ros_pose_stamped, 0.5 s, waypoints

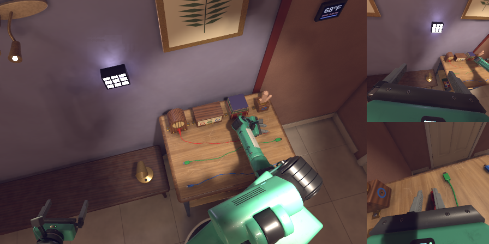R 377 -620 858, -42 -69 -59, -85 53 -2, 27. L 501 367 1445, 68 -52 -53, -64 -76 -8, 110. Base. Camera 92 154 2381, 37 -26 -89, -64 -77 -5
right_pose: {position: {x: 0.3772, y: -0.6197, z: 0.8582}, orientation: {x: 0.427, y: -0.784, z: 0.226, w: 0.389}}
right_gripper: {position: 0.0272}
left_pose: {position: {x: 0.5011, y: 0.3668, z: 1.4447}, orientation: {x: 0.813, y: -0.319, z: 0.468, w: 0.134}}
left_gripper: {position: 0.1100}
base: {forward: 0.0000, left: 0.0000, turn_left: 0.000}

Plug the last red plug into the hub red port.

right_pose: {position: {x: 0.3667, y: -0.6161, z: 0.8362}, orientation: {x: 0.427, y: -0.784, z: 0.226, w: 0.388}}
left_pose: {position: {x: 0.5004, y: 0.3675, z: 1.4448}, orientation: {x: 0.813, y: -0.319, z: 0.468, w: 0.135}}
base: {forward: -0.0001, left: -0.0002, turn_left: 0.000}
